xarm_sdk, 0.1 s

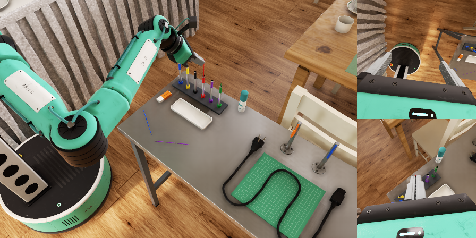R 545 -602 193, 58 -33 -75, -50 -87 0, 1. L 582 -115 391, 0 0 -100, 0 -100 0, 110. Camera -11 -1045 821, 42 43 -80, 66 -75 -5
right.set_servo_cartesian([545.3, -602.1, 193.2, 179.8, -41.8, -29.7])
right.set_gripper_position(6)
left.set_servo_cartesian([582.5, -115.2, 391.2, -179.9, 0.1, 0.1])
left.set_gripper_position(850)

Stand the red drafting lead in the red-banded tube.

right.set_servo_cartesian([545.5, -602.1, 157.7, 179.9, -41.9, -29.8])
right.set_gripper_position(0)
left.set_servo_cartesian([582.4, -115.4, 391.2, -179.9, 0.1, 0.1])
